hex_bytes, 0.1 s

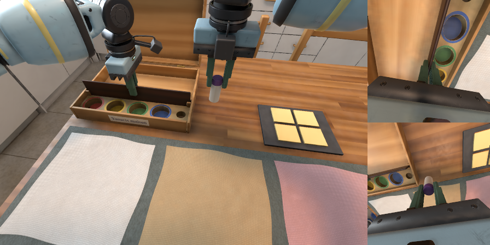R 77 239 325, 0 100 0, 99 0 -16, 24. L -151 333 409, 0 100 0, -17 0 -99, 5. Base. Head 0 50. Camera 402, 0 77 64, 100 0 0

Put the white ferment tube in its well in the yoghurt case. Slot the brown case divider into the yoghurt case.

800800800800800800FF580180081D800800800FFF800800800800800
